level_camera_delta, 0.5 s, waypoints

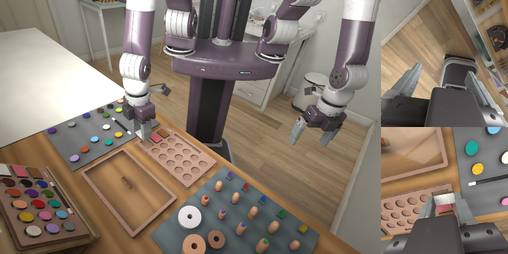R -122 463 501, -1 100 1, -70 -1 72, 43. L 416 440 481, 0 100 0, -100 0 -2, 94. Base. Camera 1265, 5 65 76, 100 -8 0

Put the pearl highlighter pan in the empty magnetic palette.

R517509500500495499490 L500500500500500500500
